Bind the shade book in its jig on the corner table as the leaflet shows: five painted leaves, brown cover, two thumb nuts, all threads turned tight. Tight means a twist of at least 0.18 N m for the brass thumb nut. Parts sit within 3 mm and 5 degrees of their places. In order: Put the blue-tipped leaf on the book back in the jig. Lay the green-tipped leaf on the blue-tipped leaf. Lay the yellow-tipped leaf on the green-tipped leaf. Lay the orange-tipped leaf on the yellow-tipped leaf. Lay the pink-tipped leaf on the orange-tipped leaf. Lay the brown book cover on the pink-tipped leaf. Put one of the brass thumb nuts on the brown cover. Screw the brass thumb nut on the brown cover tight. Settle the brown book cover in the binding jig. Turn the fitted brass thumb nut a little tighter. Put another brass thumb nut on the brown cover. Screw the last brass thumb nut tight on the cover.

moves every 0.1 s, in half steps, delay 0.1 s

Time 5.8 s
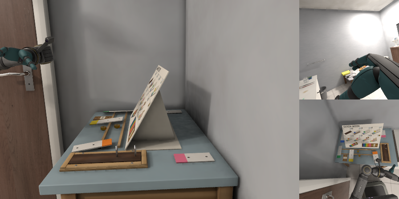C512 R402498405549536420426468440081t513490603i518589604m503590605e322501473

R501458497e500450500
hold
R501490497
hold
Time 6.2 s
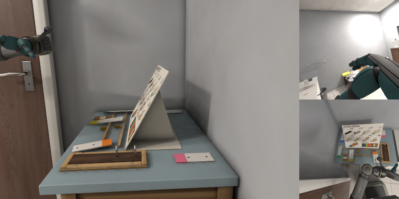C512 R402491405549536420426468441081t513490603i518589604m503590605e321495473

hold
hold
hold
R507510497504496505500
R522536496513488517500
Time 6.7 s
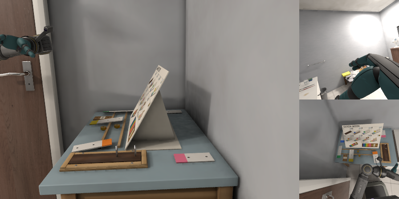C512 R402492405549536421427468440081t513490603i518589604m503590605e321495473

R542578499528472534500e499472496
R561624509543456552500e502456493
R572668532557436566500e502442489
R569702570566416571500e501422480
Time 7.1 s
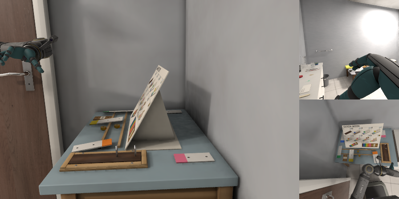C512 R411510407551563441450466420081t513490603i518589604m503590605e322489472

R557716615572398571500e499414475
R532710663574386560500e497402465
R506680701574380543500e500396455
R480636724571382522500e500392444
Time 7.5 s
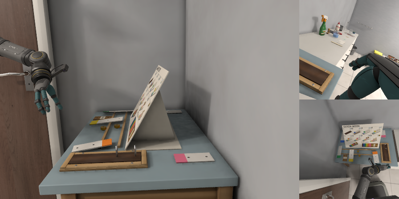C512 R418547432538592503515497401081t513490603i518589604m503590605e322475467

R459582725561390503500e503394435
R444532707549404483500e505400428
R436492676538422471500e508406424
R435466638526442467500e510418424
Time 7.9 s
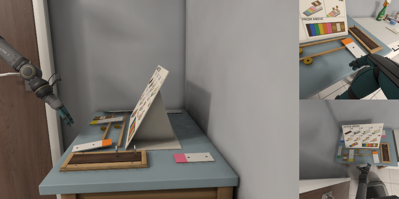C512 R410556469525584549567521429081t513490603i518589604m503590605e322459457

R440452602515458466500e511430427
R448450567506472470500e512446436
R459458539500484477500e511460449
R471470524498490484500e506474466
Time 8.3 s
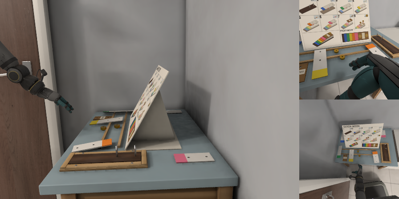C512 R401549483529576559583511445081t513490603i518589604m503590605e323449446

R485482512
R493492505
hold
hold
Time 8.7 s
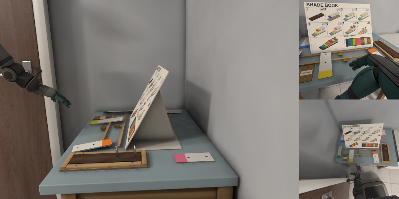C512 R398546485531575559584508446081t513490603i518589604m503590605e323447444

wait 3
R503500497
hold
hold
R504498499
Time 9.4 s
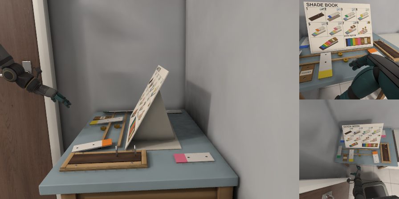C512 R399547485531575559584508447081t513490603i518589604m503590605e324447444

hold
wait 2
B503502498
B510508493
B521515485
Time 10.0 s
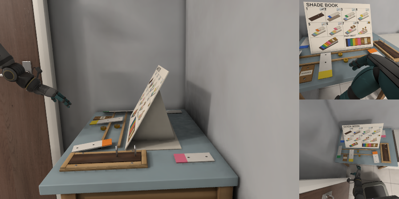C512 R399546485531575559584508446081t513490603i518589604m503590605e325447445

R503502503500500500500 B532523478
B541529471
B549534466
B554537462
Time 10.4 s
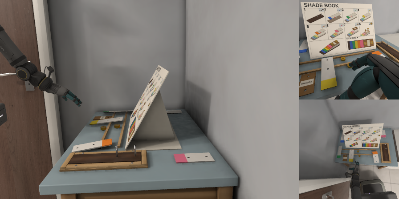C512 R414546492535575557580508441081t513490603i518589604m503590605e339447459

B557540461
B557540460
B556538462
B551535464
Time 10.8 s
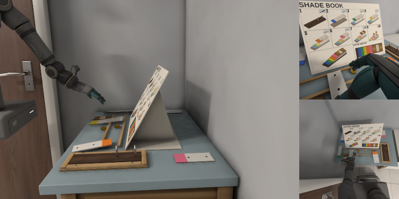C512 R440546502541575553573508433081t513490603i518589604m503590605e362447477

B544531469
B535526475
B526518482
B515510490
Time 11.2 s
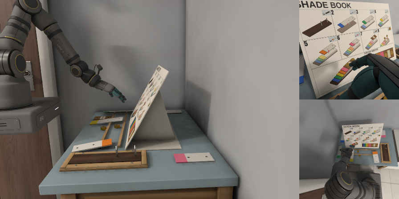C512 R461546507545575549568508427081t513490603i518589604m503590605e379447487

hold
hold
hold
hold
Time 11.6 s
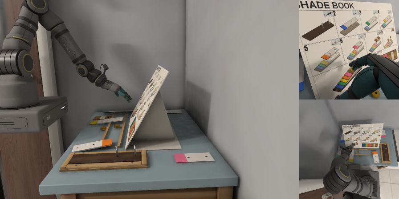C512 R463546507545575549567508426081t513490603i518589604m503590605e380447488

hold
R501500497
hold
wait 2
Rm500499500
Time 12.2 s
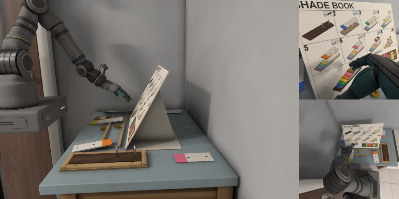C512 R463546507545575549567508426081t513490603i518589604m503590605e380447488

Ri498500500m500487500
Ri497500500m500460488
Ri496500500m501453471
Ri497500500m502462460
Ri498500500m502483468
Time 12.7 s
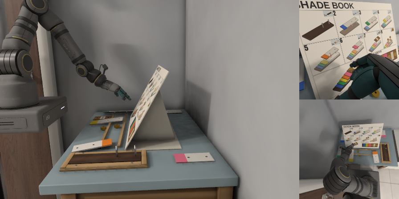C512 R463546507545575549567508426063t513490603i514589604m504542580e380447488

hold
hold
Rm500499498
R497500510503502501500t500501500i500499500
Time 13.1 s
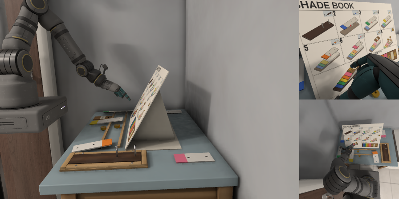C512 R463546507545575549567508426061t513489603i513589604m505537563e380447488

R490502530510504503500t500512503i500488503m500500498
R483504551517508504500t500502501i500498501m500500499
R478506566521510505500t500501500i500499500
R479506574524514506500m500500501
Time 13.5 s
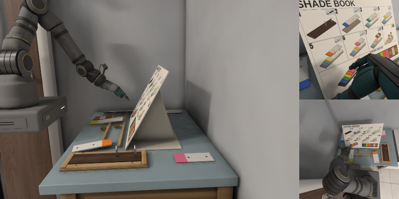C512 R461547514546572552564514424054t513494605i513585605m505537562e379448489

R483508579526516505500t500499500
R491510578528522506500
R501514577531524508500
R511516573533528509500
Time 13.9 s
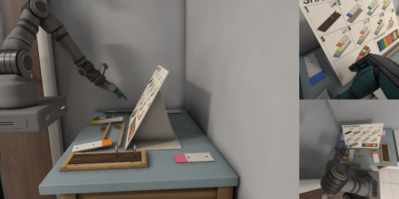C512 R459548528550565557554528421054t513493604i513582606m505537563e380451494

R518518570535528508500
R527518567535530508500
R537520563533528507500
R551522556528526506500
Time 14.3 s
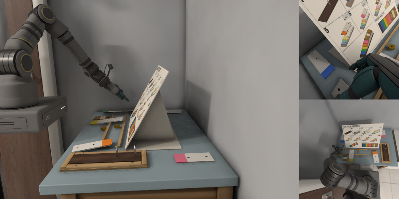C512 R463551540557556560539546420053t513493604i513582606m505537563e384457499

R562524545522522507500
R569524536517520504500
R573522528512518504500e554550518
R574522525
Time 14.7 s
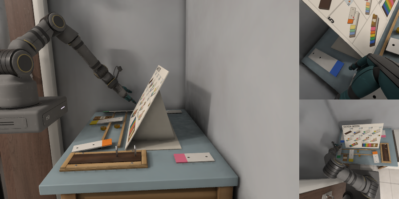C512 R474555547564551558527556422053t513493604i513582606m505537563e394465502

R576522520503508501500
R578524515495500498500
R580524508485494493500
R581522504477488490500
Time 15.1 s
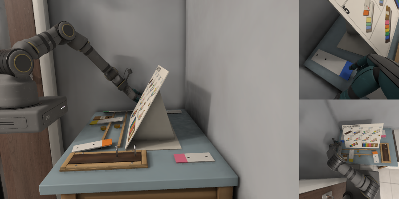C512 R487560550565552556526554420051t513496605i513582606m505537563e403475504

R580522502472484489500t500497499
R577520499470482488500t500496499
R571520495466480485500t500495499
R562518489466478483500t500495499
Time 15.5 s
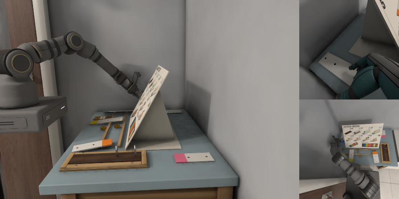C512 R500563550563557553537538415052t513495605i513582606m505537563e410486504

R554516484465476481500t500496499
R546514480465476481500t500497499
R539512479464476479500t500501500
R535510478468478482500
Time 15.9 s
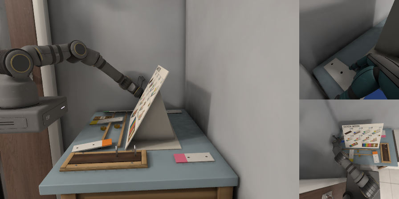C512 R509566547563561549551515416056t513491604i513582606m505537563e413494504

R530510482473482485500
R520506486481488490500e496524506
Re496516506
hold
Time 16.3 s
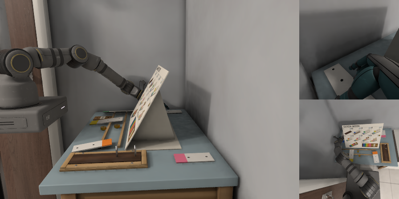C512 R512568545563563546559500419054t513493604i513582606m505537563e413498504

R501500497499500498500
hold
hold
hold
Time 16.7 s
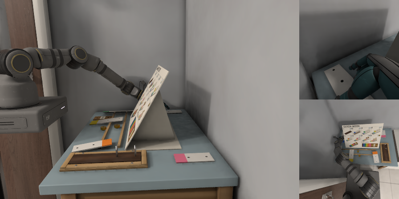C512 R513568545563562546559500419054t513493604i513582606m505537563e412499505

R499510496
R498520494
R495530493
R495530493502498499500
R496522495
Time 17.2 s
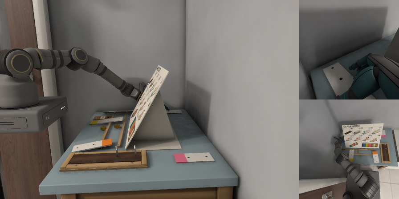C512 R512571544563562546559500419054t513493604i513582606m505537563e412501505

R499510496
hold
hold
Rt500505500i500500499
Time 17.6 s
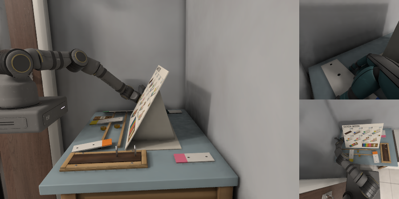C512 R512574544563562547560500420054t513493604i513582606m505537563e412502505

Rt500507500i500498499
Ri500499499
Rt500506500
Rt500507500
Rt500507500
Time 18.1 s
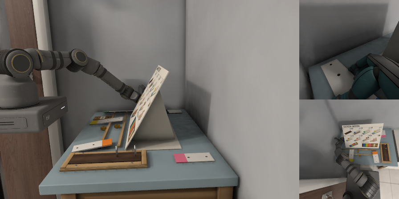C512 R512574544563562547560500420043t513502604i513578607m505537563e412502505

Rt500506500i500508498
Rt500506500
hold
Rt500504500
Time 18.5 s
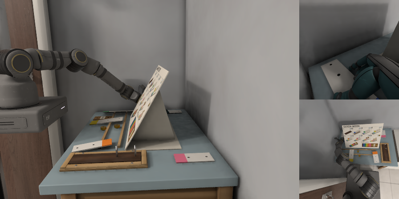C512 R512574544563562547560500420039t513509604i513584606m505537563e412502505

Rt500504500
Rt500504500
hold
hold
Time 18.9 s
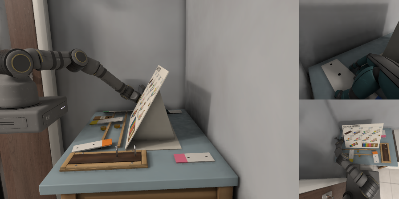C512 R512574544563562547560500420035t513513604i513584605m505537563e412502505

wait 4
Rt500496501
Rt500501500i500496501m500500499
Rt500499500i500499500
Rt500502500i500497500
